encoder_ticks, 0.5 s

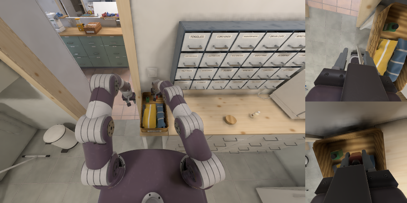R joints -17 69 6 52 -10 36 24, 662 -32 99, 33 -1 -94, 0 -100 1, 36. L joints -1 38 23 81 0 26 1, 557 183 139, 20 -1 -98, 1 -100 1, 50. Torso joints 805. Base. Head 0 52. Camera 20 1 825, 62 0 -78, 0 -100 0
1858,2831,2116,2635,1935,2452,2319,36,2040,2478,2313,2965,2051,2348,2059,50,805,0,0,2048,2049,2634

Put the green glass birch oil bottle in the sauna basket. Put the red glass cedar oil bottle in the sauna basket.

1862,3001,2073,2483,1940,2469,2309,32,2040,2478,2313,2965,2052,2348,2058,50,805,0,0,2048,2048,2634
